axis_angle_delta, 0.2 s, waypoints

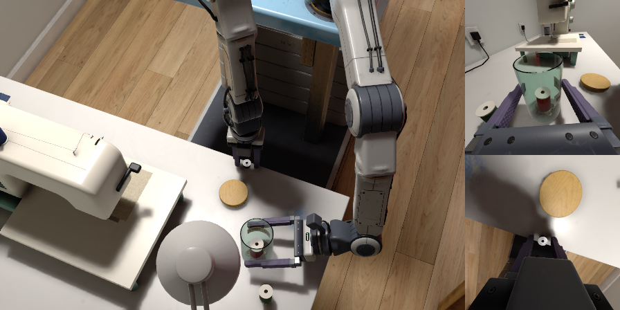R 561 89 15, 0 1 -100, 26 -97 -1, 36. L 766 183 52, 33 -91 -26, -94 -34 0, 80. Camera 1147 350 1150, -45 -23 -86, -39 92 -4

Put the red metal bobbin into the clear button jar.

right position: 0.0 0.0 0.0
left position: 0.2 -0.5 -0.1; rotation: 0.65 -0.39 0.65 0.1
